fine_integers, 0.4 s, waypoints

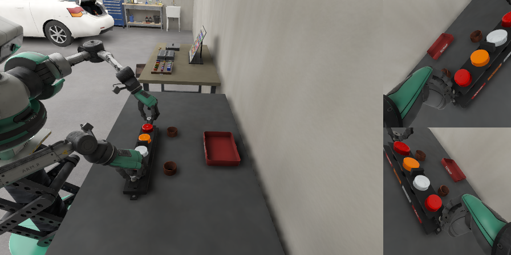R 529 -174 84, 1 0 -100, 87 49 1, 16, tips 15 31 123, 24 63 125, 5 62 124, -10 40 59, -21 40 54. L 528 170 85, -1 1 -100, -95 30 1, 15, tips 18 -32 124, 24 -61 124, 6 -63 125, -10 -40 60, -21 -41 54. Base. Camera 690 -605 596, 5 81 -58, 100 -2 5
52936,-17388,8381,15814,27089,74,1587,1515,3126,12339,2391,6253,12488,543,6173,12417,-955,3976,5913,-2123,3978,5403,52785,16973,8494,18577,-25310,-188,1509,1760,-3185,12362,2416,-6090,12416,556,-6299,12505,-982,-3999,5968,-2102,-4053,5387,0,0,0

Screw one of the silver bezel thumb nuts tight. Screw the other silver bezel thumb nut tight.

52970,-17272,8525,24812,19214,61,216,1847,5438,11440,2160,4931,12030,536,5094,11953,-953,4075,5737,-2139,4133,5128,52971,17108,8519,7861,-30386,-92,100,1589,-5555,11383,2219,-5072,12039,515,-4988,11870,-982,-4099,5668,-2102,-4053,5187,12,74,-1
